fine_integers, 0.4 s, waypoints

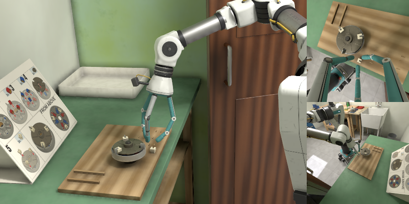R 565 -76 71, 7 32 -95, 22 -93 -30, 30, tips 0 -20 200, 19 11 200, -20 11 200. Base. Camera -205 874 722, 57 -72 -40, -80 -60 -6
56488,-7588,7108,-28059,-3038,-1458,3014,0,-1996,19998,1856,1063,19965,-2000,1148,19989,0,0,0

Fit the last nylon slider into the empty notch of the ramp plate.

56078,-7509,5730,-28261,-4423,615,2604,0,-1996,19898,1656,963,19965,-1700,948,19989,11,0,-3
